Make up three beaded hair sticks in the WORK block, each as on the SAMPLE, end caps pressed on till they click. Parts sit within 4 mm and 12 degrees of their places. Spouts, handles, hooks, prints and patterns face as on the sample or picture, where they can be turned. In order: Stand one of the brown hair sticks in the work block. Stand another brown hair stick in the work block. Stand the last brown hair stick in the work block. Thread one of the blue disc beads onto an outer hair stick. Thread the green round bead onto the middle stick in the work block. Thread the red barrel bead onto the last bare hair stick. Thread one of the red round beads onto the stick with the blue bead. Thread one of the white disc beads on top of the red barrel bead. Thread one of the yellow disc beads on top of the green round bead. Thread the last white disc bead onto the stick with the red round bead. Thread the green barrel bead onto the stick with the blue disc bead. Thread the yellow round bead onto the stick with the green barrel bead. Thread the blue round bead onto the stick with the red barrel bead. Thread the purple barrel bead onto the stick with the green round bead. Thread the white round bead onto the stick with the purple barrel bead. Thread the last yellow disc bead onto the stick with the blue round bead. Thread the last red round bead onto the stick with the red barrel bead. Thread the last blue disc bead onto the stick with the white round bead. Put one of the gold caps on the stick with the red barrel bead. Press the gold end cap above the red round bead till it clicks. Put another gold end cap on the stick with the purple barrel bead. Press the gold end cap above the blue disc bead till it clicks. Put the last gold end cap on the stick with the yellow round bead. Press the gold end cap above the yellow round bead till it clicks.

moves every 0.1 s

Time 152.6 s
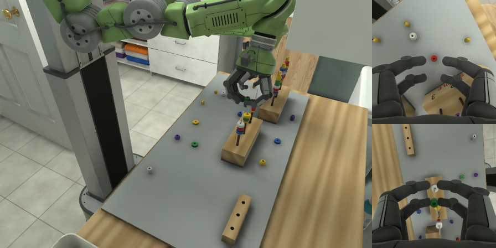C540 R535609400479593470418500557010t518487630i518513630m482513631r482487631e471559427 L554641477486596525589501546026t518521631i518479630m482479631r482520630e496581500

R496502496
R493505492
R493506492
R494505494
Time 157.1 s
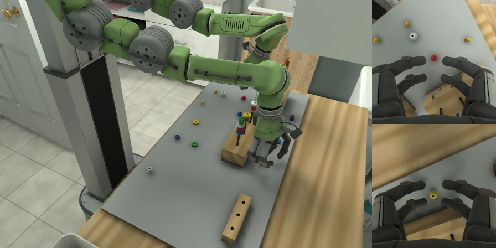C540 R558651389515597483426500433026t518479630i518521631m482521631r482479631e474578418 L554641477486596525589501546026t518521631i518479630m482479631r482520630e496581500

hold
hold
hold
R499505500
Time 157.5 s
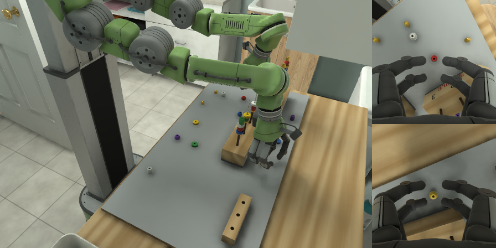C540 R558651389515597483426500433026t518479630i518521631m482521631r482479631e474578418 L554641477486596525589501546026t518521631i518479630m482479631r482520630e496581500

R500511501
R499513501
R500512501 L499499500
R499512501
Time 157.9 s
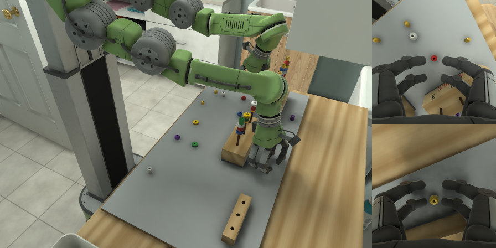C540 R559657389515597483426500433026t518479630i518521631m482521631r482479631e475579418 L554641477486596525589501546026t518521631i518479630m482479631r482520630e496581500

R498509501
R498505500
hold
R498500500
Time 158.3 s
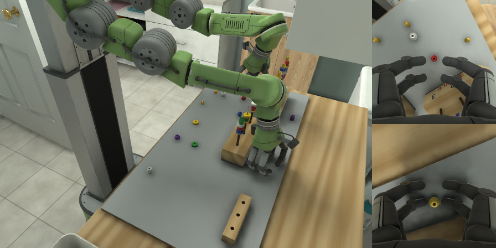C540 R559659389515597483426500433026t518479630i518521631m482521630r482479630e476579418 L554641477486596525589501546026t518521631i518479630m482479631r482520630e496581500

Rt500503500i500497500m500498500r500503500
Rt500505500i500495500m500495500r500505500
Rt500505500i500495500
Ri500496500m500496500r500503500
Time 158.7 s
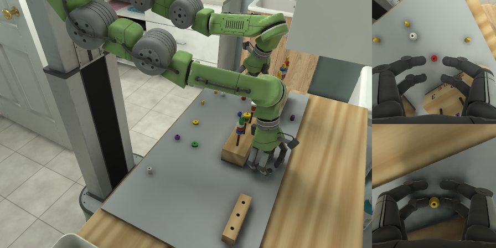C540 R559659389515597483426500433018t518483630i518517631m482517630r482483630e476579418 L554641477486596525589501546026t518521631i518479630m482479631r482520630e496581500

Rt500503497i500492496m500493496r500508496
Rt500510494i500483490m500483490r500518490
Rt500514490i500477483m500476483r500524483
Rt500509495i500486491m500480487r500520487
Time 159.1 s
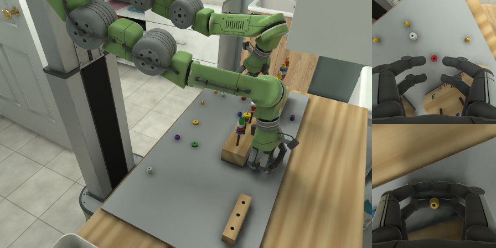C540 R558659389515597483426500433000t518492625i518504624m482514628r482486628e476580418 L554641477486596525589501546026t518521631i518479630m482479631r482520630e496581500

Rt500494505i500511507m500501503r500499502
Rr500499503
Rm500501503r500499502
hold
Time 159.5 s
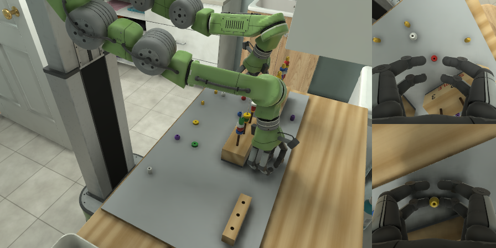C540 R559659389515597483426500433012t518486630i518514630m482516631r482484631e476579418 L554641477486596525589501546026t518521631i518479630m482479631r482520630e496581500

hold
hold
Rr500501500
hold
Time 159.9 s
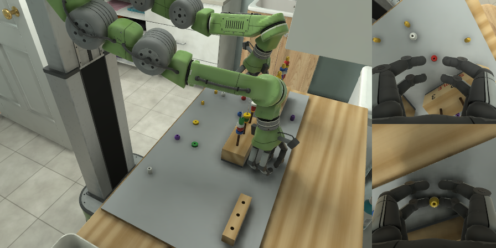C540 R559659389515597483426500433014t518485630i518515630m482516631r482484631e476579417 L554641477486596525589501546026t518521631i518479630m482479631r482520630e496581500

Rm500499500
R498497500
R498490500m500498500
R499482500r500502499
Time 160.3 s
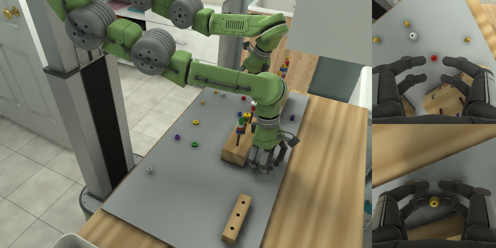C540 R558656389515597483426500433014t518485630i518515630m482516632r482484632e475579418 L554641477486596525589501546026t518521631i518479630m482479631r482520630e496581500

R499477500500503500500
R498475500500507500500m500498499
R498472499500513500500
R497470499500517500500r500503499
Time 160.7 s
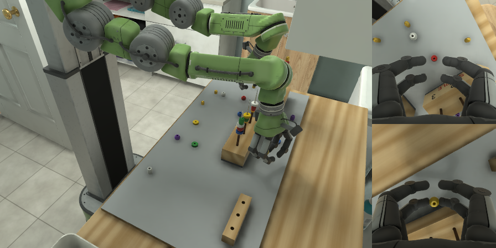C540 R558645388513597482417500444014t518485630i518515630m482516632r482484631e475577418 L554641477486596525589501546026t518521631i518479630m482479631r482520630e496581500

R496469499500518500500m500497498
R496469499500518500500
R496469500500518500500
R495468501500518501500r500503498
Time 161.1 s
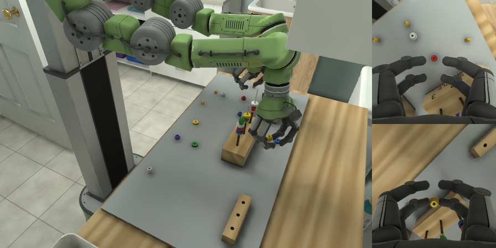C540 R556632388508597479405501468014t518485630i518515630m482515631r482484631e476573419 L554641477486596525589501546026t518521631i518479630m482479631r482520630e496581500

R493469501500519501500
R491470502500519500500e504482501 Le502501499
R489470504500518500500r500503498
R487471505500518501500
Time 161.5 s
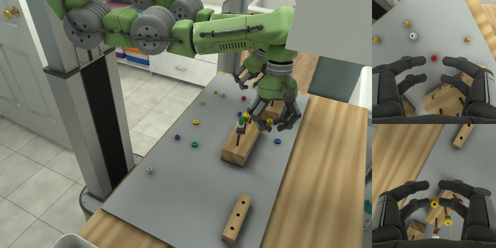C540 R553619389502597477400501496014t518485630i518515630m482515631r482485630e476566419 L554641477486596526589501546026t518521631i518479630m482479631r482520630e496581500

R483474507500518501500m500497498r500504498
R480476510500518501500r500504499
R476480512500518501500
R474484514500519501500m500496498
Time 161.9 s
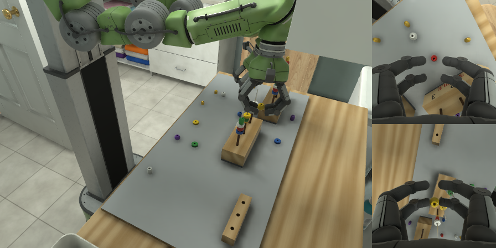C540 R544609394496597478403501523014t518485630i518515630m482515631r482485631e473563421 L554641477486596525589501546026t518521631i518479630m482479631r482520630e496581500

R472489514500518501500
R475495513501516501500
R482503510501513501500
R490507505500508501500
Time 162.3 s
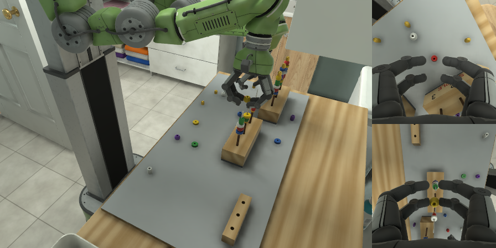C540 R535608399491598480410501544014t518485630i518515630m482515630r482485631e467564424 L554640477486596525589501546026t518521631i518479630m482479631r482520630e496581500

R495505502500504501500r500504498
Rm500496499
R499500500
hold
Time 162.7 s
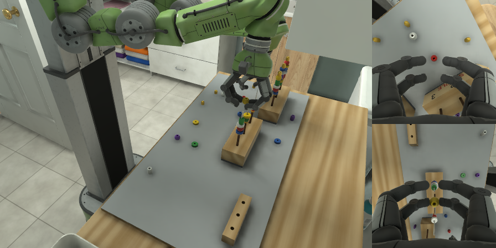C540 R535609399489597480411500546014t518485630i518515630m482515631r482485631e466564424 L554641477486596525589501546026t518521631i518479630m482479631r482520630e496581500

Rm500495498
hold
R497502498
R496505494
R495507493
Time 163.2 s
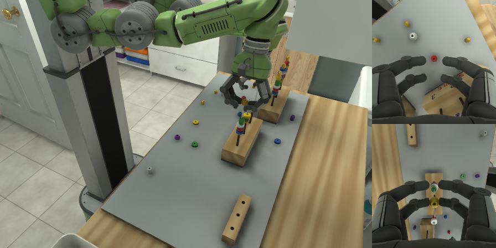C540 R534610398489597480411500546014t518485630i518515630m482515631r482485631e466565423 L554641477486596525589501546026t518521631i518479630m482479631r482520630e496581500

R496507494
R497506497
R498505499
R498507500
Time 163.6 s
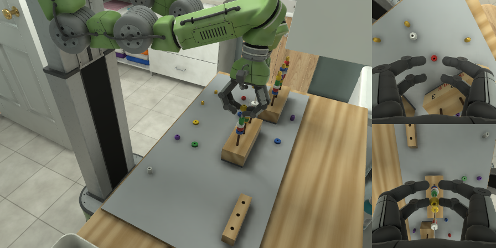C540 R533613396490597480411500546014t518485630i518515630m482515631r482485631e465567423 L554641477486596525589501546026t518521631i518479630m482479631r482520630e496581500

R498509501
R499511500
R499512500t500499500i500501500m500496498r500503498
R499509500t500495500i500505500m500501498r500498498
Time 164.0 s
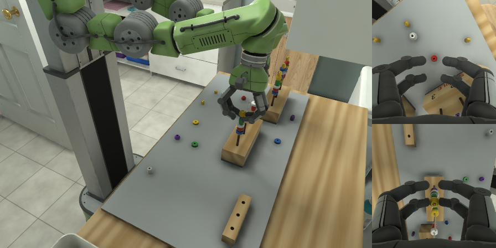C540 R533618396489597480411500546014t518485630i518515630m482515631r482485631e465570423 L554641477486596525589501546026t518521631i518479630m482479631r482520630e496581500

Rm500502498
R499500501m500503498r500497498
Rr500498499
Rm500503501r500497501
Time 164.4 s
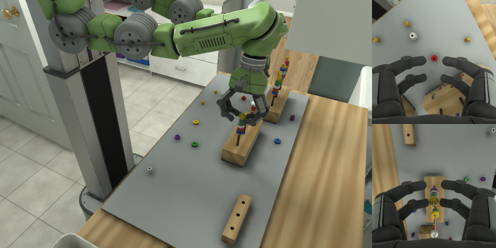C540 R533620396489597480411500546023t518481630i518520631m482518628r482482628e465571423 L554641477486596525589501546026t518521631i518479630m482479631r482520630e496581500

Rm500502502r500498502
hold
Rm500501501
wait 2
R498489500 L496502495
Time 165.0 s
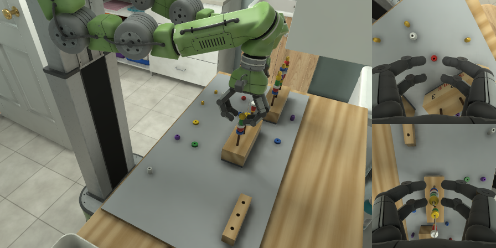C540 R533620396489597480411500546024t518480630i518520631m482520630r482480630e465571423 L554641477486596525589501546026t518521631i518479630m482479631r482520630e496581500

R496481497t500499500 L492506487
R486482484499499500500 L487510478501500499500
R474489471499498501500 L483513472
R468494463498497501500 L481515468
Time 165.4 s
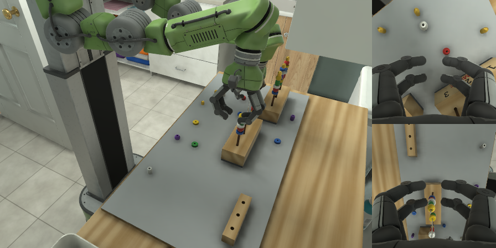C540 R526613387490597479410500544024t518479630i518520631m482520630r482480630e461568421 L549646466487595527589499546026t518521631i518479630m482479631r482520630e494584496

R466497460498496501500 L482514468
R466498460497496501500 L486511476
R467498461497497502500 L491507485
R468498462497497502500 L495503493499499500500
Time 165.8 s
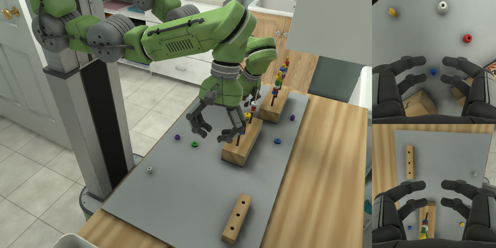C540 R512612369490596475408500539024t518479630i518520631m482520630r482480630e451570417 L544650457487595527589499546026t518521631i518479630m482479631r482520630e494586491

R468498463497496502500
R467497462497496501500
R467497462497496501500
R467498462497496502500e489510490
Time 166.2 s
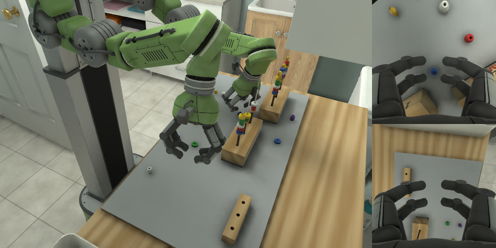C540 R498611352490595471406500533024t518479630i518520631m482520630r482480630e444572413 L544650457487596526588500547026t518521631i518479630m482479631r482520630e494586491

R469498464497497501500e492513490 Le501497499
R475498472497498501500
R483498481498498501500 L500499501
R491499491
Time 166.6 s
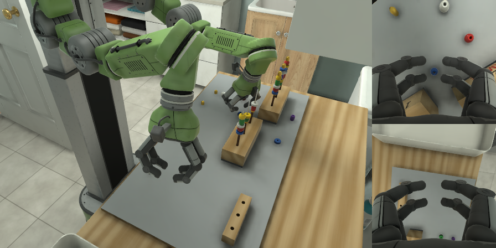C540 R489611341490594468405500530024t518479630i518520631m482520630r482480630e440575410 L544650457487596526588499547026t518521631i518479630m482479631r482520630e494586491

hold
hold
hold
hold
hold
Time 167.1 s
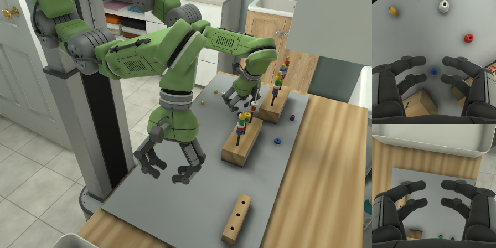C540 R489611340490594468405500530024t518479630i518520631m482520630r482480630e440575410 L544650457487596526588500547026t518521631i518479630m482479631r482520630e494586491

hold
R500499502 L499500502
hold
hold
hold
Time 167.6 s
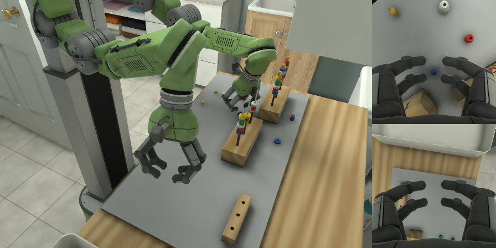C540 R489611341490594468405500530024t518479630i518520631m482520630r482480630e440575410 L544651457487596526588500547026t518521631i518479630m482479631r482520630e494586491

L499505501
L499511502
L500513502
L500513501
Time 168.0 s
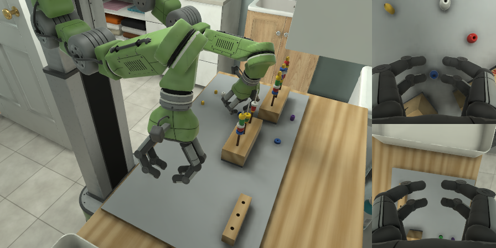C540 R489611341490594468405500530024t518479630i518520631m482520630r482480630e440575410 L544655457486596526588500547026t518521631i518479630m482479631r482520630e494588491

L500512501
L500509501
L499505501
hold
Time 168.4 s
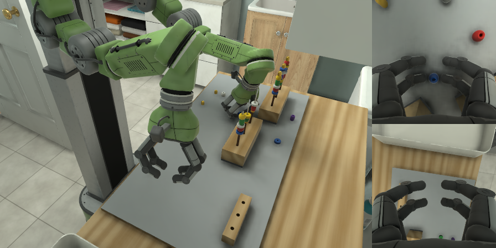C540 R489611341490594468405500530024t518479630i518520631m482520630r482480630e440575410 L544659457486596526588500547026t518521631i518479630m482479631r482520630e494589491

hold
Lt500497500i500503500m500502500r500498500
Lt500494500i500505500m500505500r500496500
Li500505500
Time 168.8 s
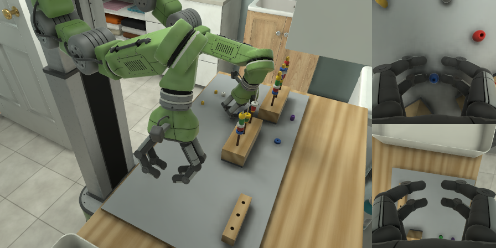C540 R489611341490594468405500530024t518479630i518520631m482520630r482480630e440575410 L544659457487596526588500547020t518518631i518481630m482481630r482519630e494589491

Lt500501500i500501500m500500501r500500501
Lt500496497i500509496m500508496r500491496
Lt500489493i500518489m500518489r500482489
Lt500483489i500524483m500525483r500475483
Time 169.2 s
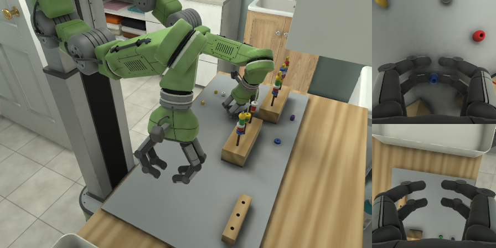C540 R489611341490594468405500530024t518479630i518520631m482520630r482480630e440575410 L544659457487596526588500547004t518511627i518492626m482486629r482514629e494589491

Lt500490494i500514491m500521487r500480487
Lt500507505i500490507m500499503r500501503
Lm500498503r500501504
Lr500501503
